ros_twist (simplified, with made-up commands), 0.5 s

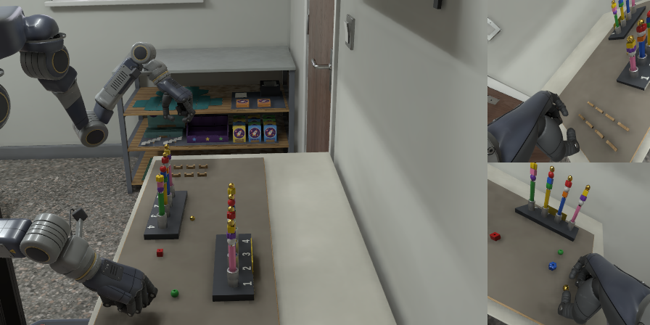R 390 -393 783, 0 24 -97, 100 0 0, 14, tips 17 26 106, 17 67 108, 7 44 74, -10 40 66, -21 39 59. L 420 322 920, 0 0 -100, -93 37 0, 14, tips 17 -27 107, 17 -67 107, 7 -43 74, -10 -40 66, -22 -39 60. Base. Camera 631 -1271 1462, -1 92 -39, 100 0 -3

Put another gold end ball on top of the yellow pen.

right_twist: {linear: {x: 0.001, y: 0.001, z: -0.037}, angular: {x: 0.00, y: 0.00, z: 0.00}}
right_gripper: {position: 0.014}
right_thumb: {thumb_x: 0.000, thumb_y: 0.000, thumb_z: 0.000}
right_index: {index_x: 0.000, index_y: 0.000, index_z: 0.000}
right_middle: {middle_x: 0.000, middle_y: 0.000, middle_z: 0.000}
right_ring: {ring_x: 0.000, ring_y: 0.000, ring_z: 0.000}
right_little: {little_x: 0.000, little_y: 0.000, little_z: 0.000}
left_twist: {linear: {x: 0.000, y: 0.000, z: 0.000}, angular: {x: 0.00, y: 0.00, z: 0.00}}
left_gripper: {position: 0.014}
left_thumb: {thumb_x: 0.000, thumb_y: 0.000, thumb_z: 0.000}
left_index: {index_x: 0.000, index_y: 0.000, index_z: 0.000}
left_middle: {middle_x: 0.000, middle_y: 0.000, middle_z: 0.000}
left_ring: {ring_x: 0.000, ring_y: 0.000, ring_z: 0.000}
left_little: {little_x: 0.000, little_y: 0.000, little_z: 0.000}
cmd_vel: {linear: {x: 0.000, y: 0.000}, angular: {z: 0.000}}
